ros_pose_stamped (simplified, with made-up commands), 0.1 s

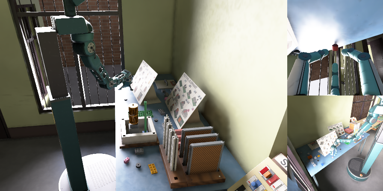R 458 394 812, -24 73 -64, -92 4 38, 44, tips 0 -29 152, 25 14 152, -28 16 152. Base. Camera -188 -1217 1565, 43 78 -44, 87 -49 -1
pose: {position: {x: 0.4585, y: 0.3941, z: 0.8117}, orientation: {x: -0.569, y: 0.705, z: 0.395, w: 0.152}}
gripper: {position: 0.0442}
thumb: {thumb_x: 0.0000, thumb_y: -0.0294, thumb_z: 0.1524}
index: {index_x: 0.0251, index_y: 0.0145, index_z: 0.1525}
middle: {middle_x: -0.0284, middle_y: 0.0164, middle_z: 0.1524}
base: {forward: 0.0000, left: 0.0000, turn_left: 0.000}

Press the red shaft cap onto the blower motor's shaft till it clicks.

pose: {position: {x: 0.4534, y: 0.4040, z: 0.8023}, orientation: {x: -0.588, y: 0.697, z: 0.380, w: 0.155}}
gripper: {position: 0.0443}
thumb: {thumb_x: 0.0000, thumb_y: -0.0294, thumb_z: 0.1523}
index: {index_x: 0.0250, index_y: 0.0149, index_z: 0.1524}
middle: {middle_x: -0.0282, middle_y: 0.0170, middle_z: 0.1523}
